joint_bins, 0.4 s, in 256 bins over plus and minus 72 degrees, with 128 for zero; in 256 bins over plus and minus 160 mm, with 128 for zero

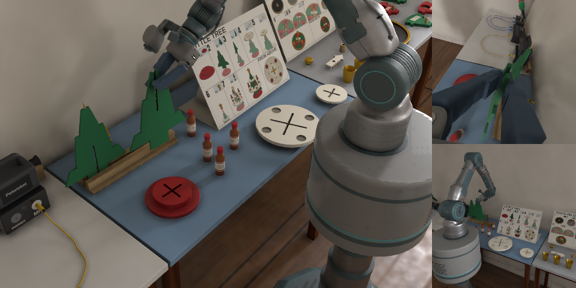R joints 1 39 107 75 57 41, 600 187 297, 15 81 -57, 98 -18 1, 5. Torso joints 288. Base. Camera -199 1055 1074, 43 -63 -65, -83 -56 0

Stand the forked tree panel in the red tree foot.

113 119 152 152 118 110 0 128 128 128 128
